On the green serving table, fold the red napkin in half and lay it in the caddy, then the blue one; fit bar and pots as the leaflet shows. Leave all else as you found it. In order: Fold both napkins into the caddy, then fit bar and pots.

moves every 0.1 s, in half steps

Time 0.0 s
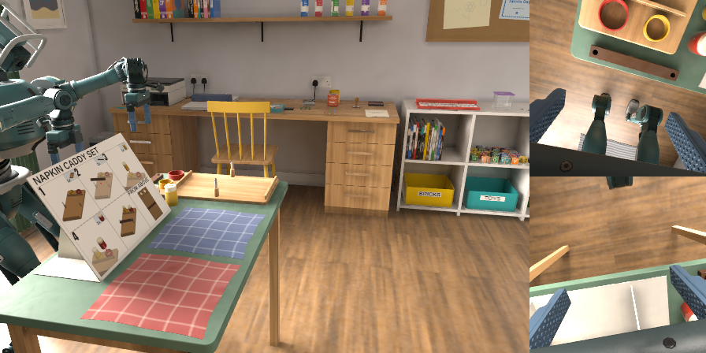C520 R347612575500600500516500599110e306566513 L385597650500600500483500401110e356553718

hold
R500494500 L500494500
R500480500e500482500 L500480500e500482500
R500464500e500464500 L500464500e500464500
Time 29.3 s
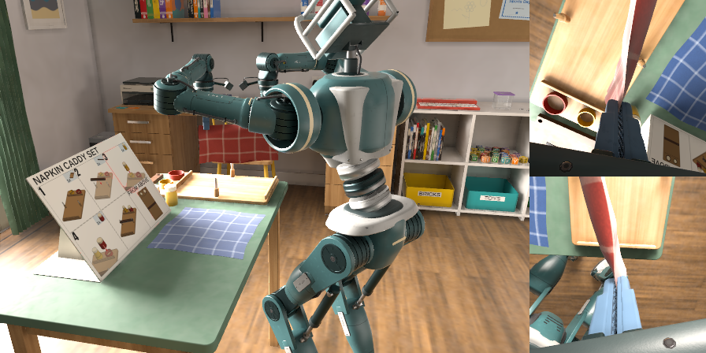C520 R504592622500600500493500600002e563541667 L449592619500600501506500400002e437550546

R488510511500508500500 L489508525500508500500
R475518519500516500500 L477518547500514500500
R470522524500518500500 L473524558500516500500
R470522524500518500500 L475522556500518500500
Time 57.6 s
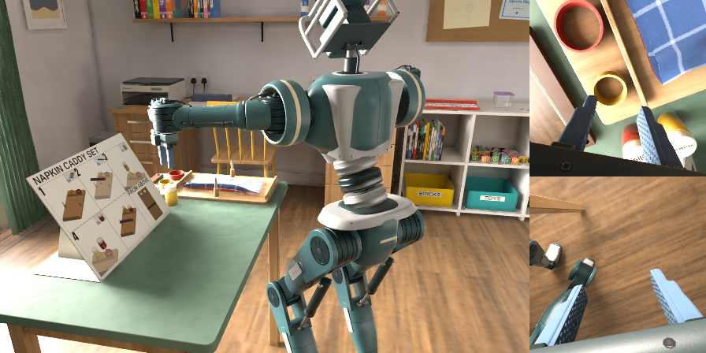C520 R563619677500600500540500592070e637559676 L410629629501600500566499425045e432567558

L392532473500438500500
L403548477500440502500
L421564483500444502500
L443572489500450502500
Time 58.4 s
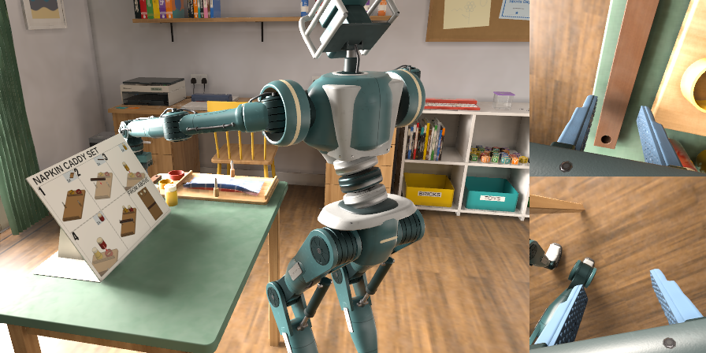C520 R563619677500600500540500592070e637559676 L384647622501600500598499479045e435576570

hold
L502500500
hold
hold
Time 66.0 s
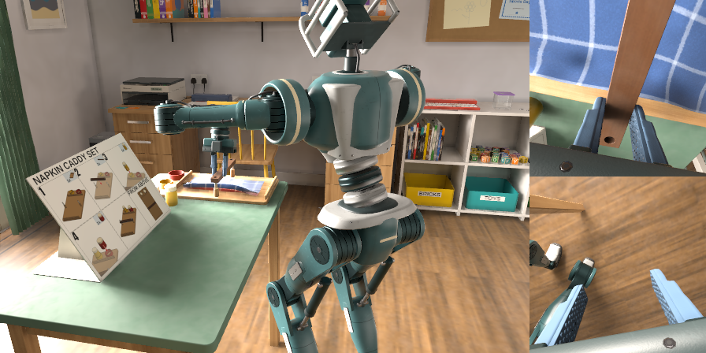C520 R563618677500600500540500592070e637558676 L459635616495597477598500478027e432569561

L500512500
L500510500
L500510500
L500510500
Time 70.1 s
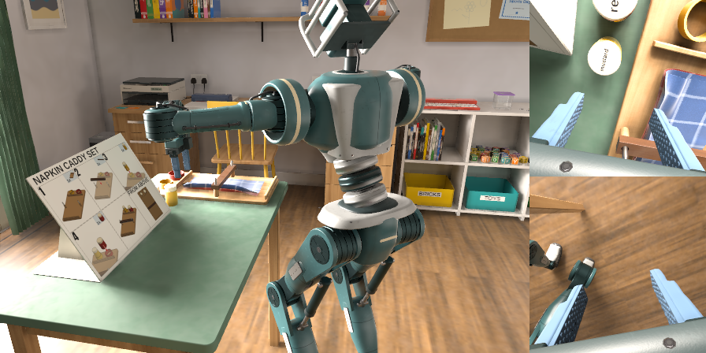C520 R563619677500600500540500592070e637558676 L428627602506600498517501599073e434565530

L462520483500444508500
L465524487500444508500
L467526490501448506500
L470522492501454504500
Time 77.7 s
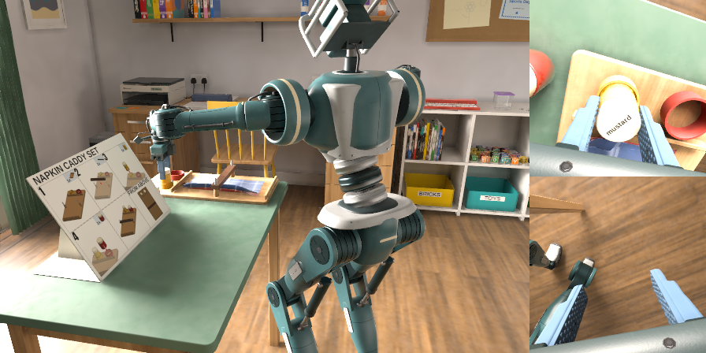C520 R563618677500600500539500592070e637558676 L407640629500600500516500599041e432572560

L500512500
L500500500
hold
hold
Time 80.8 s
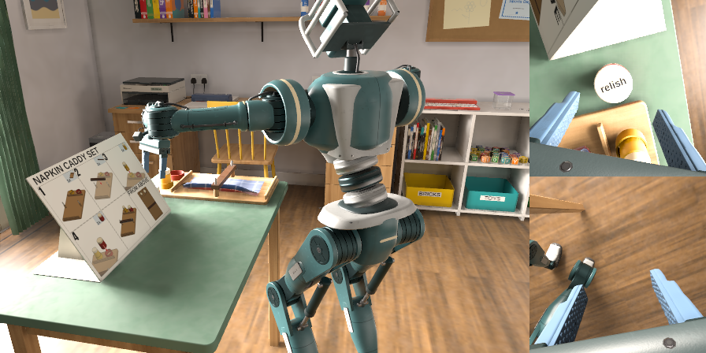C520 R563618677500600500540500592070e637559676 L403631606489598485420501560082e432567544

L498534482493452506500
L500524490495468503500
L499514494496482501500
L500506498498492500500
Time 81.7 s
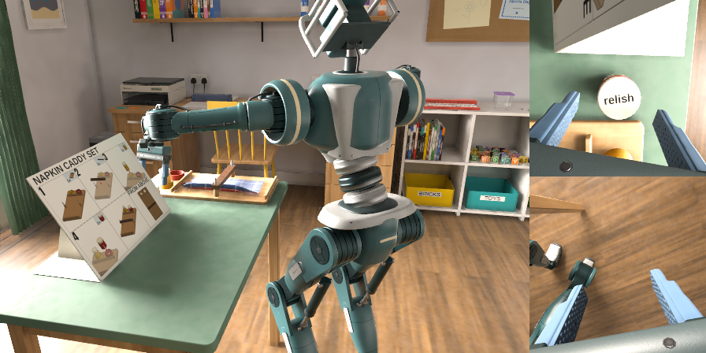C520 R563619677500600500540500592070e637559676 L402636603490597480409500541082e432569545

L497510496
L498512498
L500510498500502500500
L500510498500502500496
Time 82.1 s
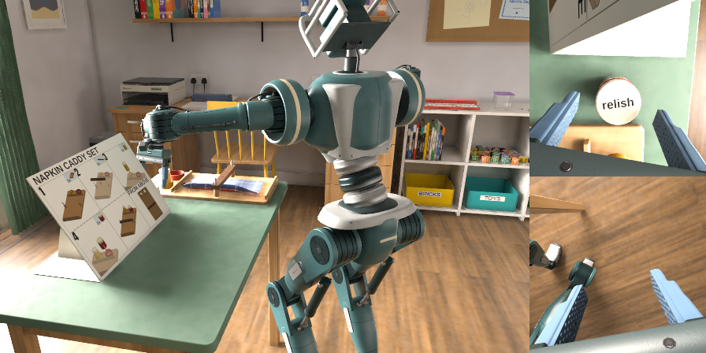C520 R563619677500600500540500592070e637559676 L402638603490597480409500542082e432569545

L499510496
L500510498500500500494
L500510498
L498512498500500500497
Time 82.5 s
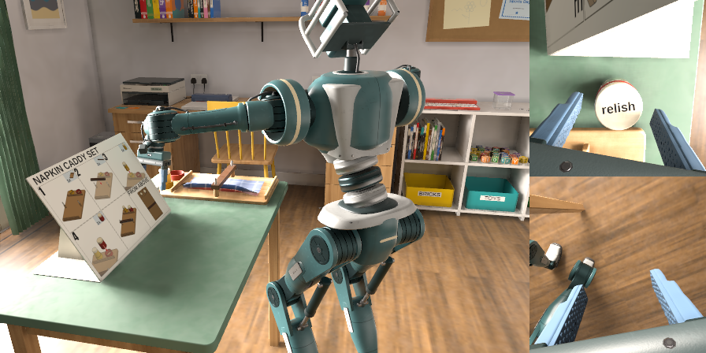C520 R563619677500600500540500592070e637559676 L402640602490597480409499542072e432570545

L498512498
L500510498500500500497
L500510498
L500510498500500500497
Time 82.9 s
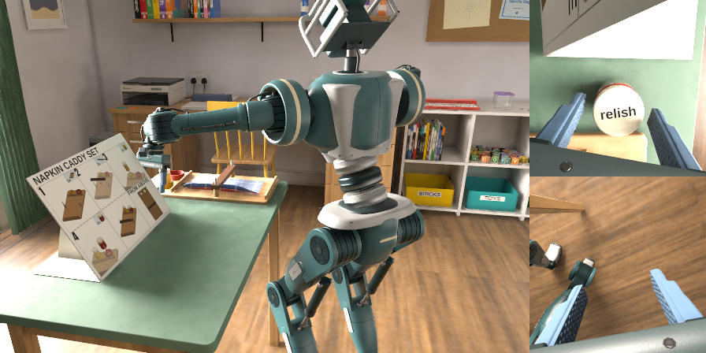C520 R563618677500600500539500592070e637559676 L401643602490597480409500542066e432571545

L500510498
L500510498500500500497
L497510496
L498510498
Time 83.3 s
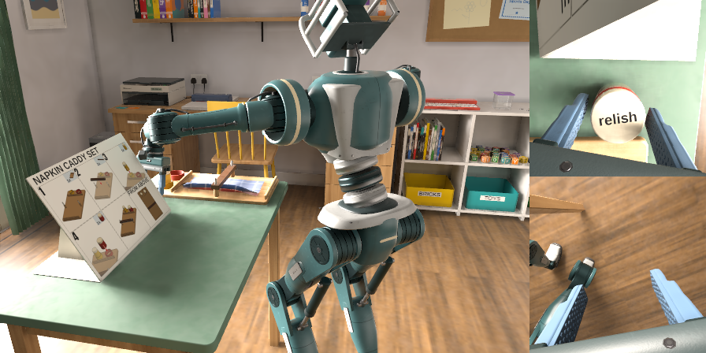C520 R563618677500600500539500592070e637559676 L401645601490597480409500542063e432571545

L500508498
hold
L500500500
L500498502500500500460
L500498500500500500460
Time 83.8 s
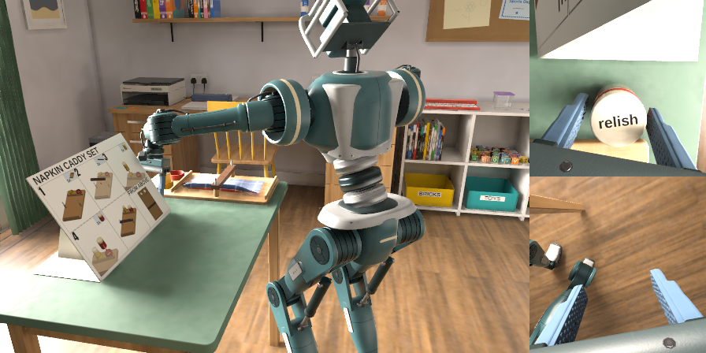C520 R563618677500600500540500592070e637559676 L401646601490597480409500542062e432572545

L500500500500500500460
L500500500500500500460
L500500500500500500490
L500500500500500500490
L500500500500500500490
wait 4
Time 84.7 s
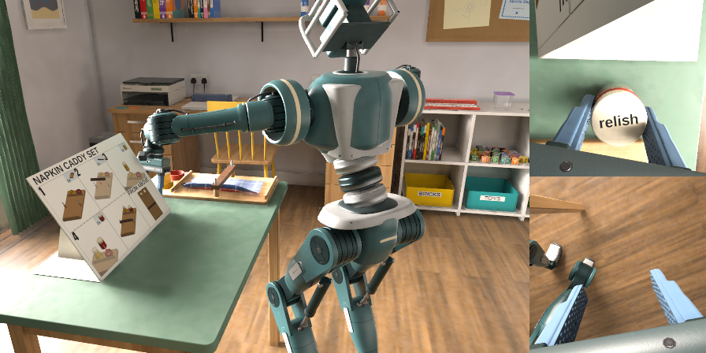C520 R563619677500600500540500592070e637559676 L401645601490597480409500542051e432571545

L500476502500502500500
L501446506500506500500
L504418518500518500500
L506402531500532500500e497470507
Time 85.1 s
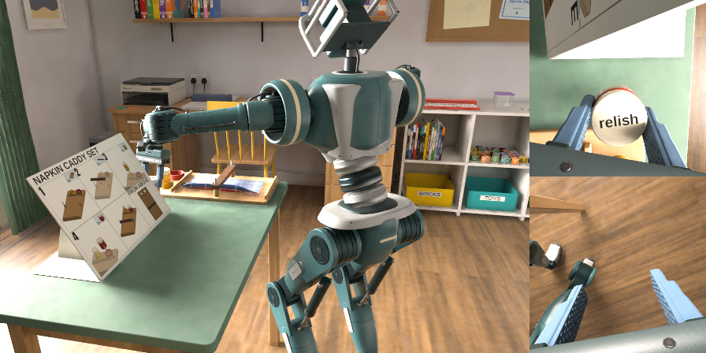C520 R563618677500600500540500592070e637559676 L401638602490597480411500545051e432569544

L508402549500540500500
L513414567500544500500
L518442590500546500500
L522466610500546500500
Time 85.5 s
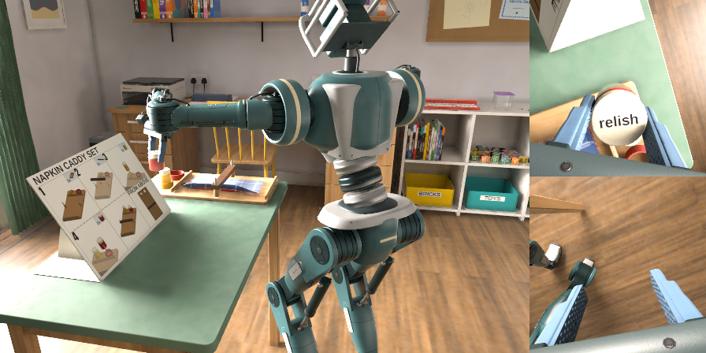C520 R563618677500600500540500592070e637558676 L404618617484598485432500573051e431564553

L526486619500546500500
L526498621500546502500
L526512617500546502500e526496597
L523526605500546502500
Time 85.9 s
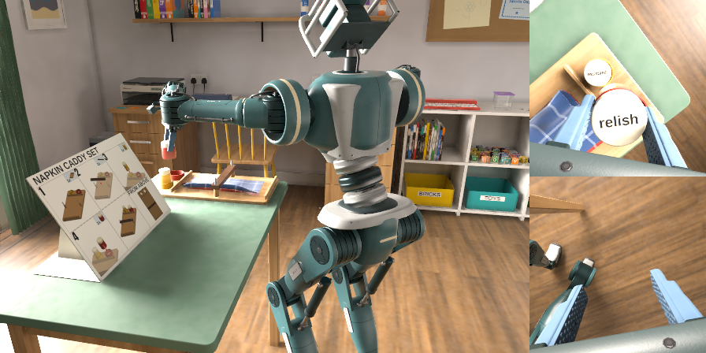C520 R563618677500600500539500592070e637558676 L410617643480597491461501592051e436564575

L514550569502542502500
L504572530502536500500
L500560508502526500500
L501534504500514500500
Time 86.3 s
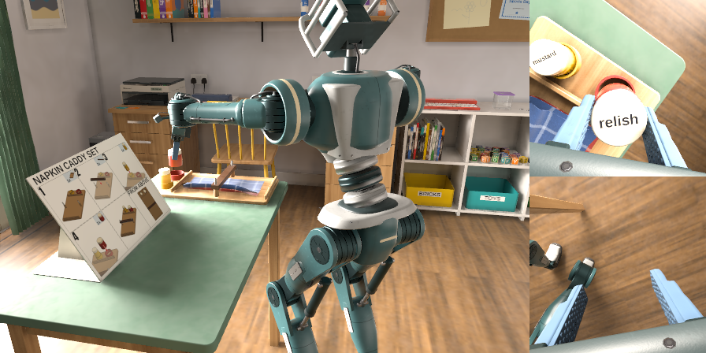C520 R563619677500600500539500592070e637558676 L412630653478598497487500599051e438569581

L500512502500506502500
hold
L500500498
hold
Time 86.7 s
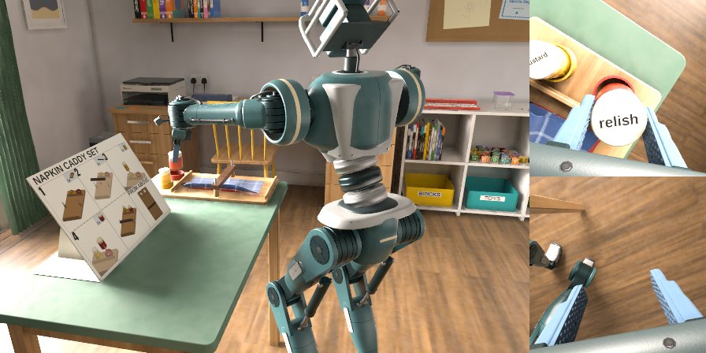C520 R563619677500600500539500592070e637558676 L412631653477597498490500600051e438570581

hold
L500504498
L499508496
L499510496
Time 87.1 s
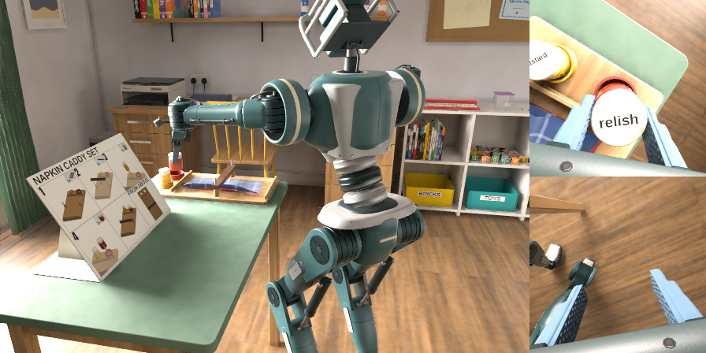C520 R563619677500600500540500592070e637558676 L412633653477597498490500600051e438570581

L500510498
L500510498
L498508498
L498508498
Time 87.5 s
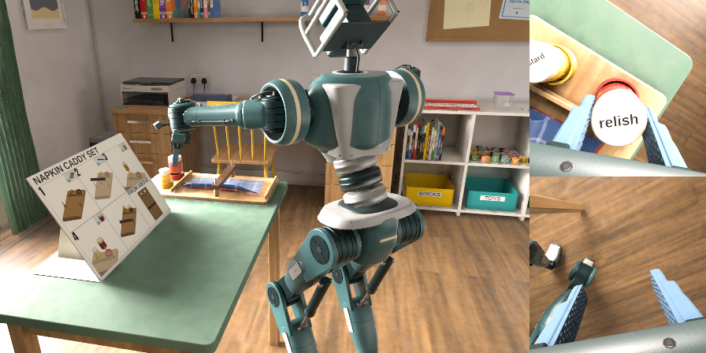C520 R563619677500600500540500592070e637558676 L411635652477597498490500599051e438571581

L500510500
L502510500
L500510500
L500510500
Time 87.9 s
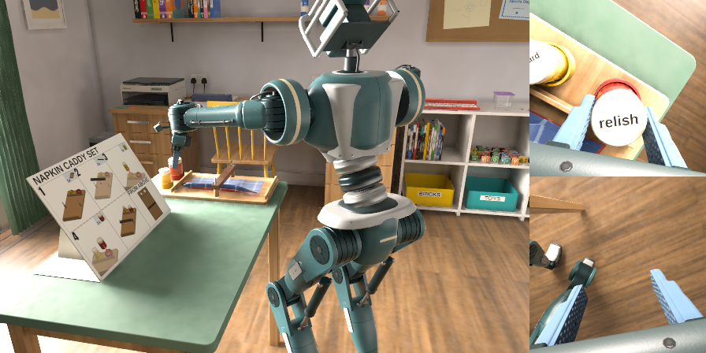C520 R563619677500600500540500592070e637558676 L411638652477597498490500599051e439572581

L500510500
L500510500
L500510500
L500510500
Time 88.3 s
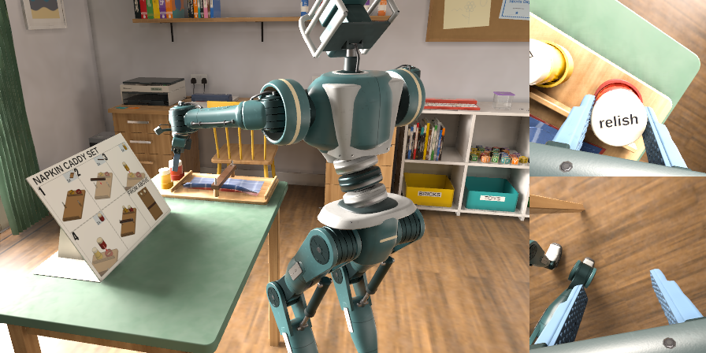C520 R563619677500600500540500592070e637558676 L412640652477597498490500600051e439573581

L500510500
L500510500
L500510500
L500510500
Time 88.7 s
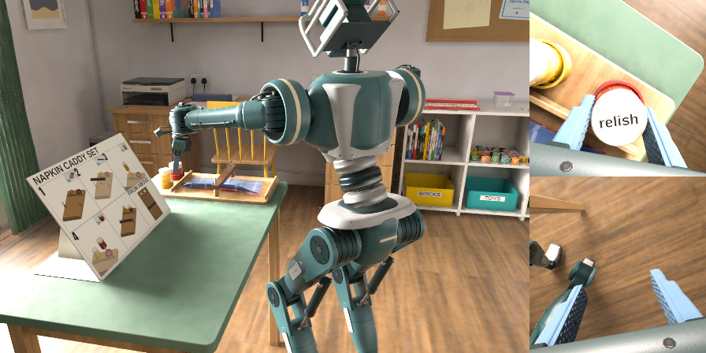C520 R563618677500600500539500592070e637558676 L411642652477597498490500600051e439575582

L500514500
L500500500
hold
hold
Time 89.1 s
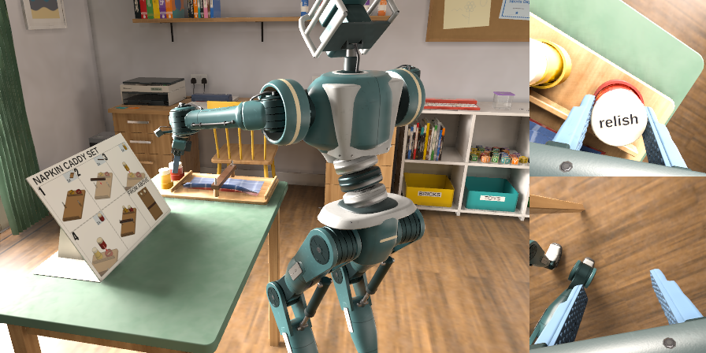C520 R563619677500600500539500592070e637558676 L411642652477597498490500600051e439575582

hold
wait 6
L500500500500500498510
L500500500500500498503
L502498500500500500517
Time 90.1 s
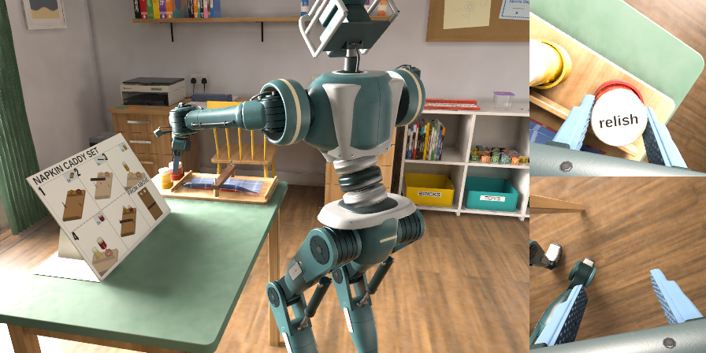C520 R563619677500600500540500592070e637558676 L411642652478598498490500600051e439575582

L504492499
L506474499
L512448500
L524434495500500500514
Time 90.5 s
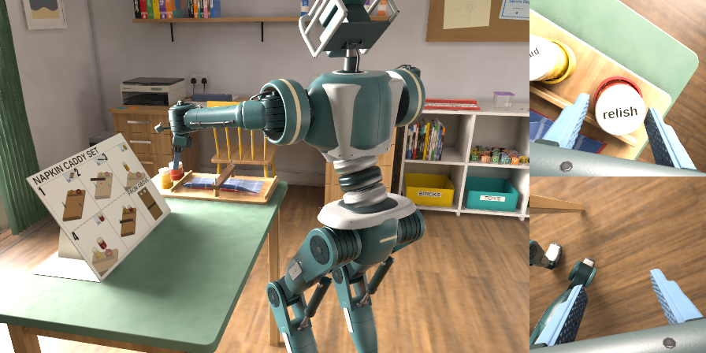C520 R563619677500600500540500592070e637558676 L412638652478597498490500600062e438572580

L543432481
L562432465498500500508
L578430454e483468455
L588430450
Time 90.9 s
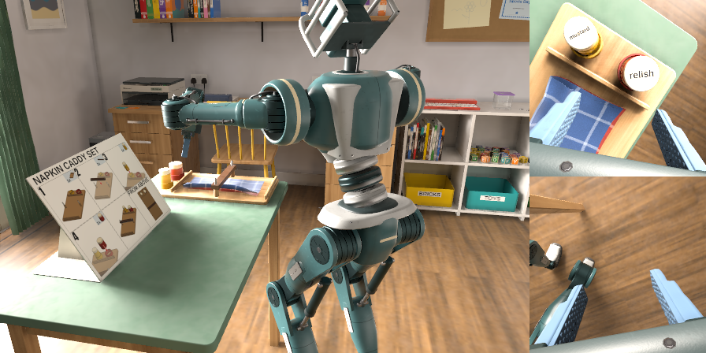C520 R563619677500600500539500592070e637558676 L426621646477597498490500600079e435566572

L589432447
L573446457
L538472476
L511494494500500498500
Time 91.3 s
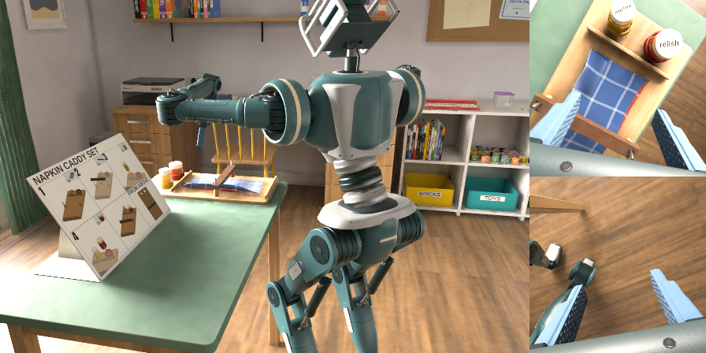C520 R563618677500600500540500592070e637558676 L440610638477597498490499600079e433563567

hold
hold
hold
hold
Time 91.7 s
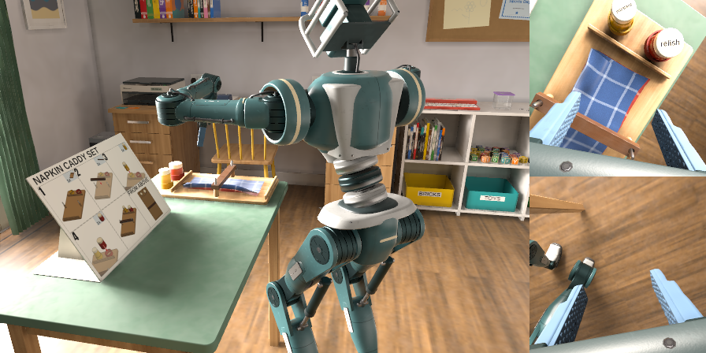C520 R563618677500600500540500592070e637558676 L440609637478597498490499600079e433563566

hold
hold
hold
hold
